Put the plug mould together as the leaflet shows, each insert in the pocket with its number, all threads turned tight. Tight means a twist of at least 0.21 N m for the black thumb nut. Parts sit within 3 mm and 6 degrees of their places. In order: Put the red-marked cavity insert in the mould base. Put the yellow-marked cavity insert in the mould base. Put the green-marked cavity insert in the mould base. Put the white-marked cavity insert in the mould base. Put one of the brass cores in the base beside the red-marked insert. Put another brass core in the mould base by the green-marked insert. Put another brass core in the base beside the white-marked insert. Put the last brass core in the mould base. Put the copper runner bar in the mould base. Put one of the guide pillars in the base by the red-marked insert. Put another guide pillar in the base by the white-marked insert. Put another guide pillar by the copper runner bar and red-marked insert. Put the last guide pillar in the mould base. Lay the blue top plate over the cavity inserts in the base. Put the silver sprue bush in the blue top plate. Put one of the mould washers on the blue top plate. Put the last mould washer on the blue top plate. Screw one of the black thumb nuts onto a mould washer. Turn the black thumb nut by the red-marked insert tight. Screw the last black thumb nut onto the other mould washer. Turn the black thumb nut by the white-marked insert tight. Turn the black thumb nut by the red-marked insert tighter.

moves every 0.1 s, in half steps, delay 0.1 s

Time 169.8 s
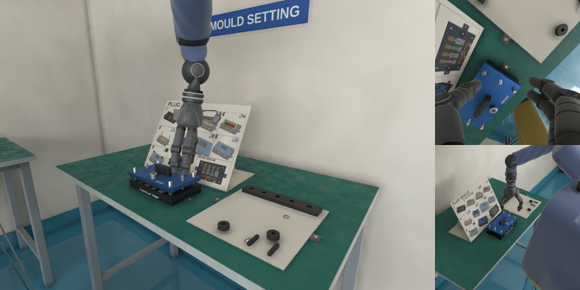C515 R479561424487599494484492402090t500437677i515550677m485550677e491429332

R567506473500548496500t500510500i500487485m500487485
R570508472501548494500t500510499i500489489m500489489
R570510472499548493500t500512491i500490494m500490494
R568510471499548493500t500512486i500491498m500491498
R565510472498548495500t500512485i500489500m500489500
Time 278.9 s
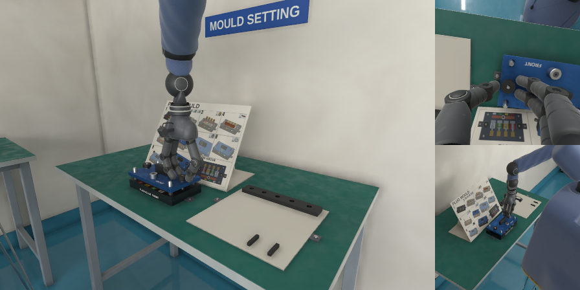C515 R474569428499600500414499551030t500473677i515526678m485526678e492439332

R496498503500402500500
R496498503500402500500
R498496504500402500500e499484511
R498496504500402500500
R496498503500400500500e498480512
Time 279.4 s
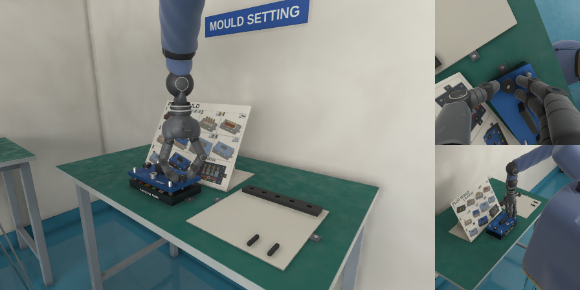C515 R474569429499600499407499463030t500473677i515526678m485526678e492434336

R495498502500400500500
R497496501501400498500e497480505
R496496503502402501500
R496496500500402500500e496480512
R497496501500402500500
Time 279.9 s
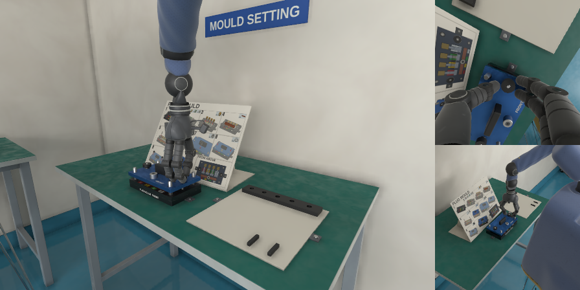C515 R474569429500600499474499403030t500473677i515526678m485526678e491428339

R496498500500402500500e496480512
R497498501500402500500
R496496500500400500500
R496496500500402500500e495480509
R496498500500408500500t500504500i500495500m500495500
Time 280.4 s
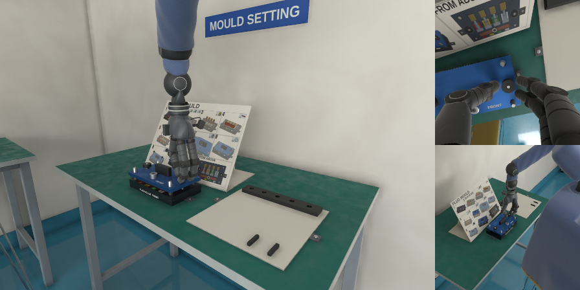C515 R473570429500600499569499427030t500473677i515526678m485526678e489421343

R497500501500444500500t500505500i500494500m500494500
R496502500t500505500i500494500m500494500e506520485
R497500501t500505500i500494500m500494500e509532480
R498500499500502500500t500500499i500494500m500499500e508530481
R497498501500504500500t500510496i500492497m500491497e506526485
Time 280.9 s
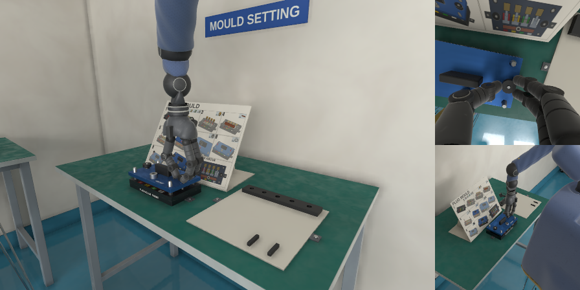C515 R473570429500600500584500446020t500477677i515519679m485521679e490423342

Rt500521491i500485493m500484493e506528485
R497498501500502500500t500529486i500480490m500478490e505530487
R497498501500510500500t500526488m500480492e505524482
R497498501501542498500t500520491i500485494m500485494e504528488
R499496502500576500500t500519492i500486495m500486495
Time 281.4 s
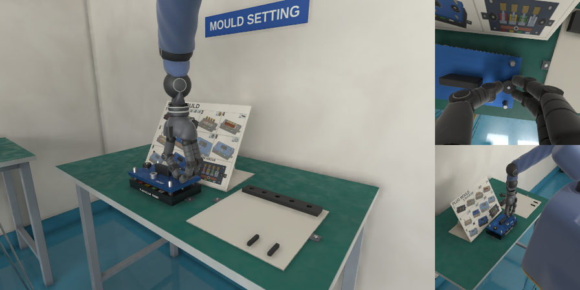C515 R473570429500600500580500439015t500480676i515518677m485518678e491428339

R499496502500594500500t500521491i500484494m500484494
R500498500500598500500t500524489i500482493m500482493e502520492
R498498499500596500500t500527487i500479491m500479491
R498496499498596499500
R498498499498598499500
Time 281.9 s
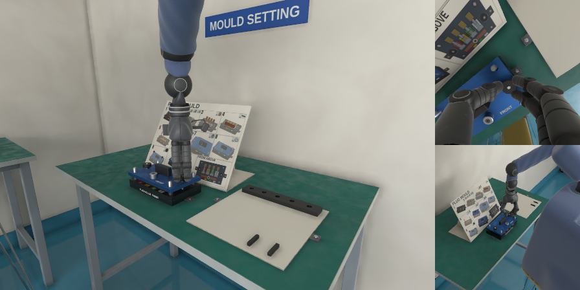C515 R474570429500600500505500400015t500480676i515518677m485518677e492434336

R498498499500596500500e502522488
R498496499500598500500
R496498498500598500500
R496498498500596500500e501520485
R496496498498596499500
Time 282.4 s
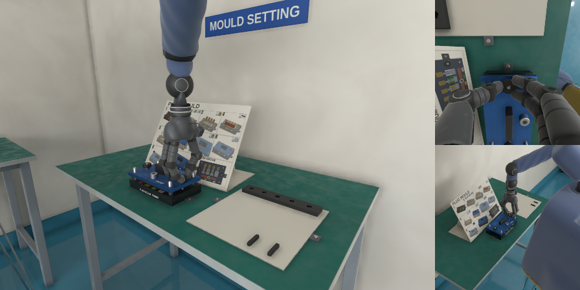C515 R474570429499600500419499442015t500480676i515518677m485518677e492441333

R496498498498596499500
R496498498500592500500e500512491
R496496498500578500500e499496497
R496496500500558500500
R496496500500544500500m500480492
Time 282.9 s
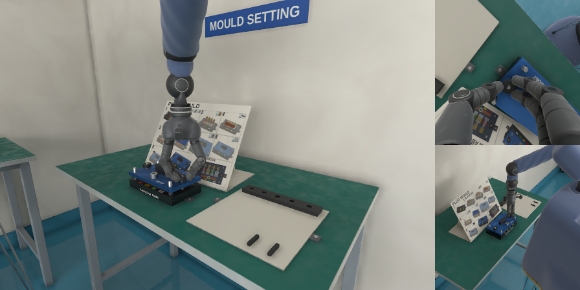C515 R474570429499600500400499509015t500480676i515518677m485518677e493442332

R496496500500530500500t500525488i500481492m500481492
R496496500500518500500t500527487i500480491m500480491
R496496500500510500500
hold
R495496502500502500500
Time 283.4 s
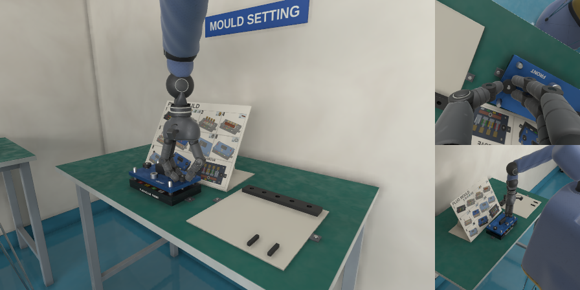C515 R474570429499600500404499529015t500480676i515517677m485518677e493444331

hold
hold
hold
hold
hold
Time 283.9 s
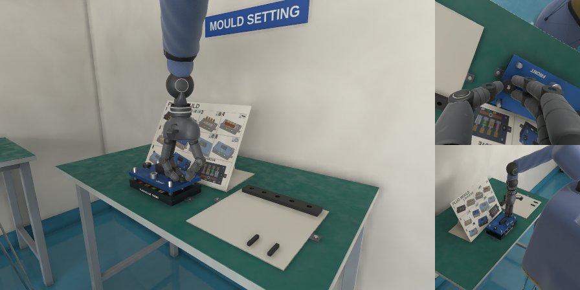C515 R474570429499600500405499530015t500480676i515517677m485518677e493444331

hold
hold
hold
R496496500500518500500e499500502
R494496499500538500500
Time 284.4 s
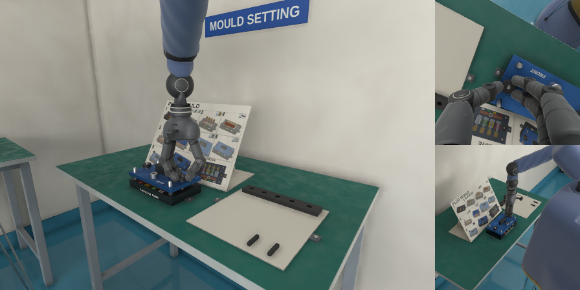C515 R474570429499600500405499532015t500480676i515517677m485518677e493444331

R494496499500542500500
R496496500500538500500
R496496500500528500500
R496496500500516500500
R496496500500508500500
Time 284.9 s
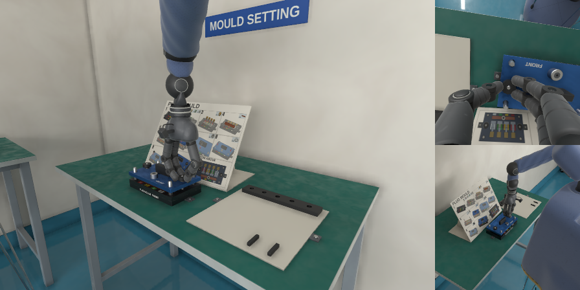C515 R474570428499600501420499560015t500480675i515517677m485519677e493445330

hold
R495496502500502500500
hold
hold
hold
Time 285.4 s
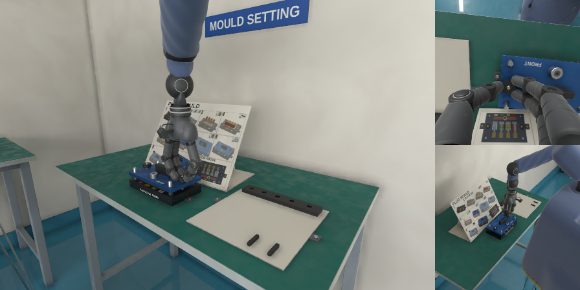C515 R474570428499600501422499562015t500480676i515517677m485518677e493446330

hold
hold
hold
R496496500498520499500
R496496500498538499500e501502498
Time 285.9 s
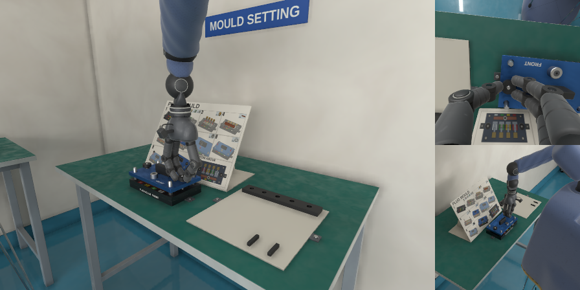C515 R474570428499600500425499567015t500480675i515517677m485519677e493446330

R496496500500542500500
R496496500500538500500
R496496500500528500500
R497496501500518500500
R497496501500510500500
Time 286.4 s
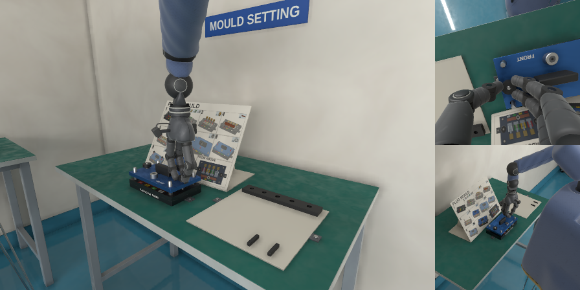C515 R474570428499600501446499584015t500480675i515516677m485519677e493447329

hold
hold
hold
hold
R496494503
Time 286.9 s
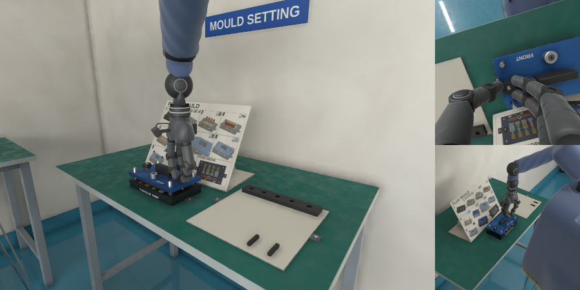C515 R474570428499600501448499585015t500480675i515516677m485519677e493447329

hold
hold
hold
Ri500482493m500478491
hold
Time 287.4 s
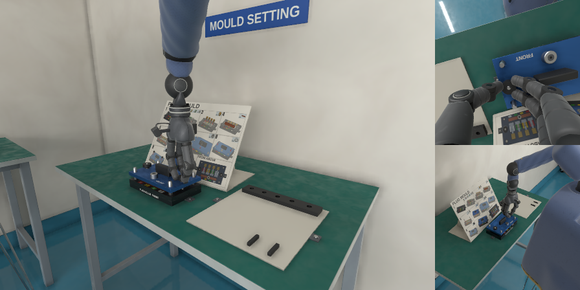C515 R474570428499600500448499586015t500480676i515516677m485519677e493447329

hold
hold
hold
R497494501500522500500
R497494501500540500500
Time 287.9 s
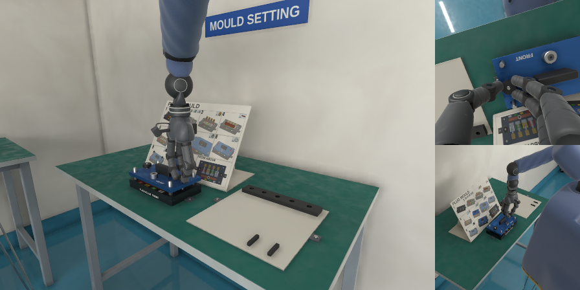C515 R474570428499600500450499587015t500480676i515516677m485519677e493447329

R496494503500544500500e499508497
R496494503500540500500
R496494503500530500500
R497496501500518500500
R497496501498510499500
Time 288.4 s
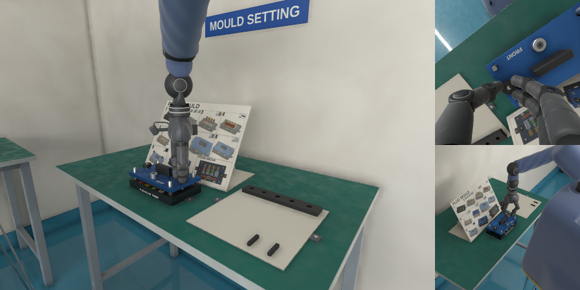C515 R473570428499600501479499598015t500480676i515516677m485520678e493449328

R497494501498508499500
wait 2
Rt500521491i500487495m500482494
Rt500507497i500495498m500494498
Rt500499500i500501500m500501500
Rt500498500i500502500m500502500
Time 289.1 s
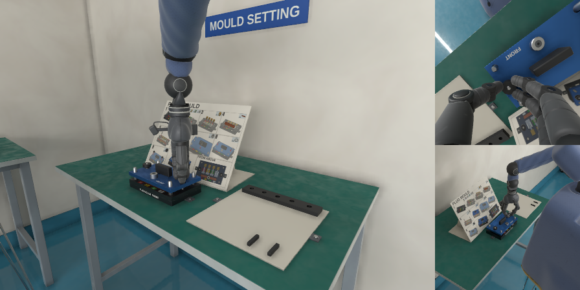C515 R473570428499600500482500598016t500480676i515516677m485520678e493449329

R499496502t500497500i500503500m500502500
Rt500497500i500504500m500503500
Rt500495500i500509500m500504500
Ri500510500
Rt500498500
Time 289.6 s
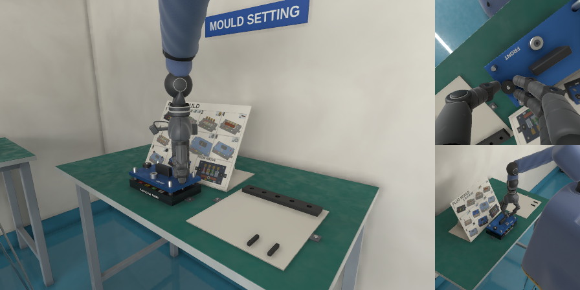C515 R474570428499600500483500599028t500473676i515523678m485525678e493449329

Ri500502500
hold
hold
R497482501t500499501m500501500e499472497
R494466503501496498500e497446505
R486452513501478498500t500499500e497442510
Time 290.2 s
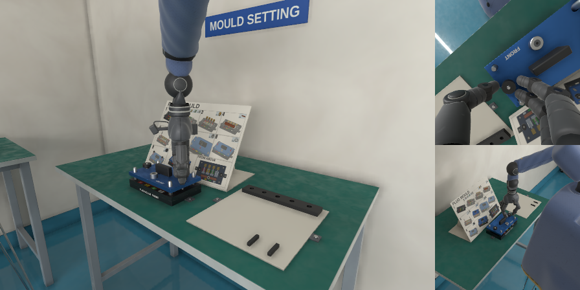C515 R473569428499600500484500599032t500472676i515527678m485527678e493447329

R474450522500460500500
R462458532499442502500
R457470538500428500500
R453482540500422500500e499480552
R451488544500420500500e498480558
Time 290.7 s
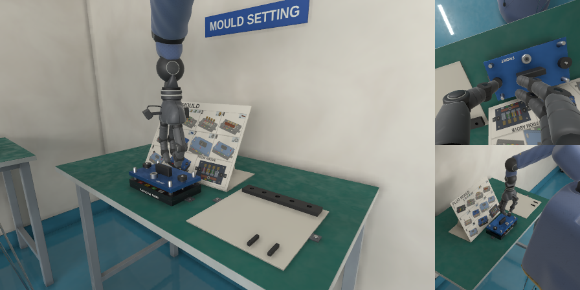C515 R465558435500600501439499579033t500471676i515527678m485527678e492434340

R451494544500420500500e498486558
R450500541500420500500e497490555
R450502541500420500500e497490555
R453504540500422500500
R453506540500422500500
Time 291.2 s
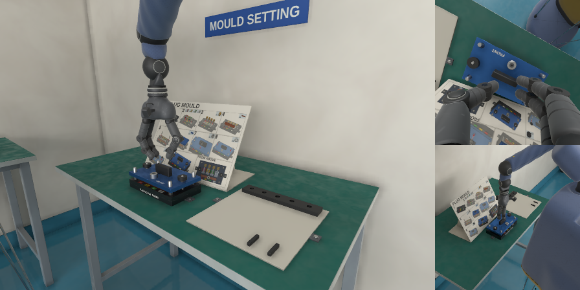C515 R454558445500600500403500523034t500471676i515527678m485527678e491431354

R452510542500422500500
R453512540500424500500e491496559
R458514536502432501500e489498553
R467514528500446500500
R476516519500462500500
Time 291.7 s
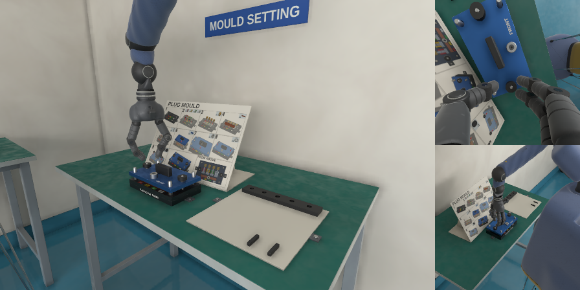C515 R442562457500600499413499450034t500471676i515527678m485527678e488429374

R486522508500480500500e505536507
R494524503e509544496
R498522499e507534495
R497518501e504516497
R497512501
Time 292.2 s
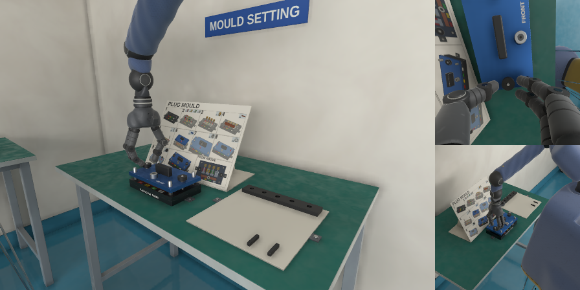C515 R440568458499600499421499439034t500471676i515527678m485527678e489436376

R497508501
hold
hold
hold
R497496501502460501500t500502500i500498500m500498499
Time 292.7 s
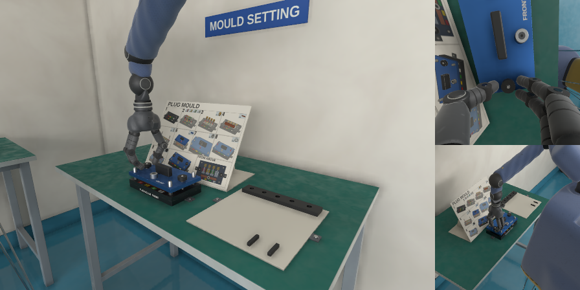C515 R440570458500600499421499439034t500471676i515527678m485527678e489437376

R496494503503418499500t500504499m500495499
R497492501503402499500t500501500i500501500m500499500e495476504
R495494502501400498500t500506498i500496499m500495499e495474509
R495498502500420500500t500503501i500496501m500496501
R497504501500460500500t500503501
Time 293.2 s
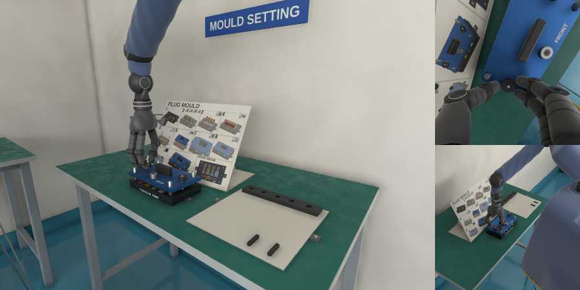C515 R439569459500600500483500401026t500476675i515525677m485523678e487432378

R500502500500492500500t500502501i500497500m500496500
Rt500504500i500495500m500494500
R497498501500504500500t500501500i500495500m500494500
Ri500499500m500499500
Rt500512496i500493497m500491496
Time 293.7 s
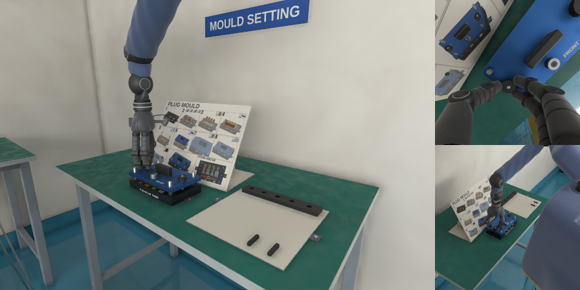C515 R439570458500600500492500400020t500477677i515521679m485519679e488432378

R497498501500502500500t500523490i500485493m500483492
R497498501500522500500t500526488i500481492m500480491
R497498501500558500500t500527487i500480492m500479491e505514491
R498496499500584500500t500528486i500480491m500478490
R498496499500594500500
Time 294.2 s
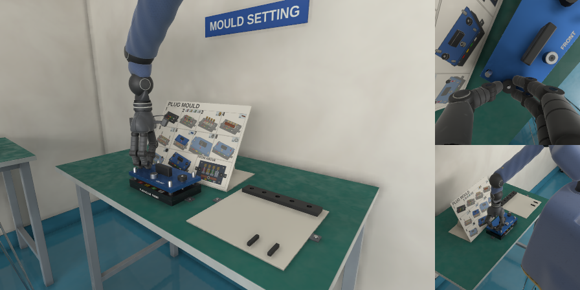C515 R439570459500600500472500404016t500479676i515519677m485518678e488433377

R498498499500596500500i500480492e504524488
R496496498498598499500
R496496498498590499500
R496496498500574500500
R496496498500556500500e503512495
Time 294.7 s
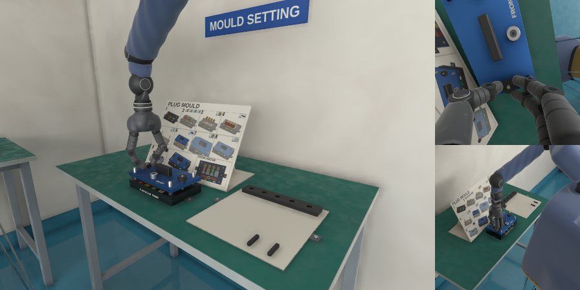C515 R440570458500600500408500460016t500480676i515519677m485518678e489440375

R496496498500542500500
R496496500500528500500
R496496500500518500500
hold
R496496500498504499500
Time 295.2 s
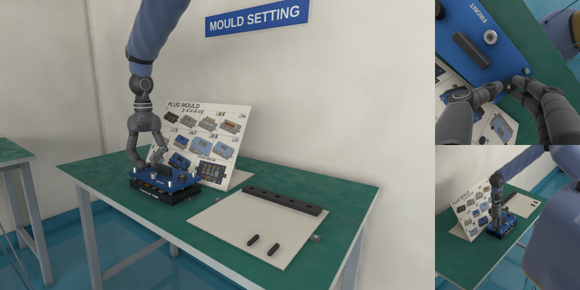C515 R440570458500600500400500494016t500480676i515519677m485518678e490442373

R496496500498504499500
hold
hold
R496496500500520500500
R495496497500540500500
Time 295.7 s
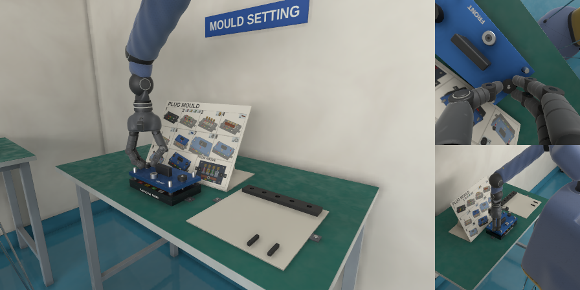C515 R440570458500600500400500495016t500480676i515519677m485518678e490442374

R495496497500544500500
R495496497500540500500e501508494
R494496499500528500500
R494496499500518500500
R496496500500512500500
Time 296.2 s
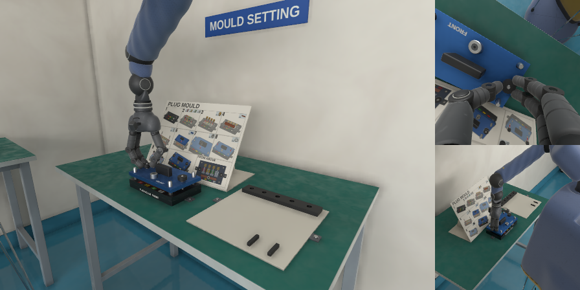C515 R440570458500600500404500527017t500479676i515519677m485518678e490444373

hold
hold
R494496499500522500500
R494496499500540500500
R494496499498544499500
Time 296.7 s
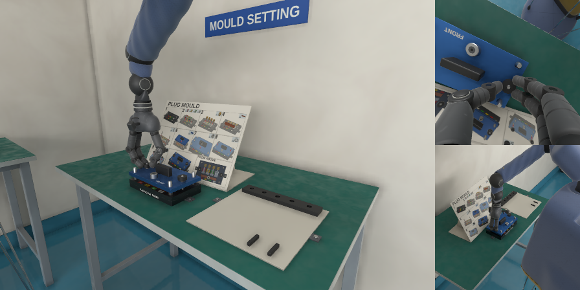C515 R440570458500600500407500536017t500479676i515519677m485519678e490445372

R494496499498540499500
R495496502500530500500i500482492m500474489e500502500
R498496504500518500500
R498496504500510500500t500527487i500485494
hold
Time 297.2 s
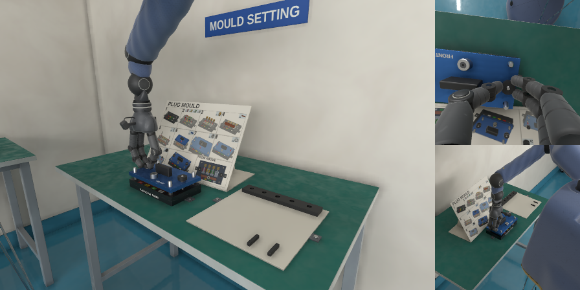C515 R439570457500600500421500562016t500480676i515516677m485520678e490446372

hold
R499496502501502498500t500521491i500489495m500479492
Rt500507498i500496499m500493498
Rt500499500i500501500m500501500
Rt500498500i500502500m500502500
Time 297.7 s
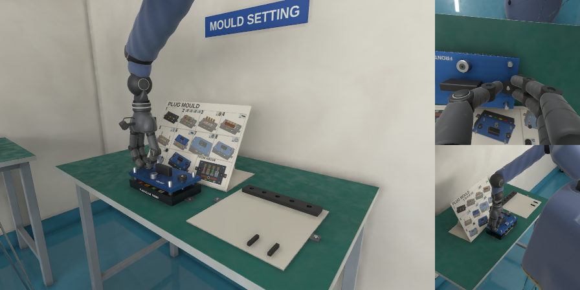C515 R439570457500600500423500563017t500479676i515516677m485521678e491446372

Rt500497500i500503500m500503500
Rt500497500i500504500m500503500
Rt500495500i500508500m500504500
R497498501t500497500i500508500
Ri500505500m500501499
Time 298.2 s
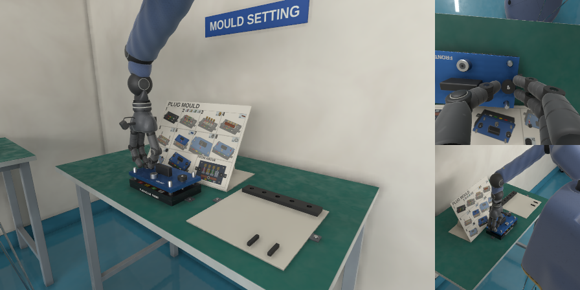C515 R440570458500600500423500564027t500474676i515521677m485525679e491446372

hold
R497496501i500500501
R497484501
R497470501t500495500i500505500m500505500e496466503
R497452501t500486500i500513500m500514500e496448500
